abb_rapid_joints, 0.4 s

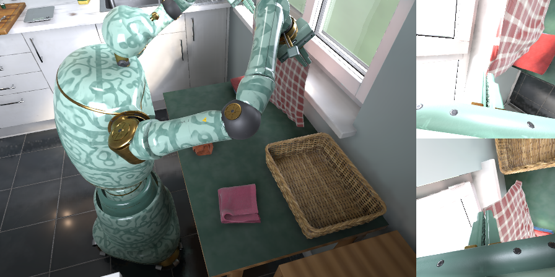R joints 130 30 -77 82 -143 116 103, 654 -176 403, 65 -2 -76, -76 3 -65, 2. L joints 121 37 -64 80 111 -119 -14, 669 253 394, 64 -3 -77, -77 3 -64, 2. Torso joints 196. Base. Camera 173 -796 840, 19 66 -72, 96 -29 -2
T_ROB_R: MoveAbsJ [130.4,30.3,-76.9,82.3,-142.9,115.6,103.4], vmax, fine, tool0;
T_ROB_R: g_MoveTo 2.5;
T_ROB_L: MoveAbsJ [121.0,37.4,-63.6,80.2,111.1,-118.9,-14.2], vmax, fine, tool0;
T_ROB_L: g_MoveTo 2.1;
Set_torso [196.3];
Set_base [0.0,0.0,0.0];

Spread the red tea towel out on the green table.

T_ROB_R: MoveAbsJ [130.4,30.4,-77.1,82.3,-143.1,115.7,103.4], vmax, fine, tool0;
T_ROB_R: g_MoveTo 4.5;
T_ROB_L: MoveAbsJ [120.9,37.4,-63.8,80.3,110.9,-119.1,-14.0], vmax, fine, tool0;
T_ROB_L: g_MoveTo 2.9;
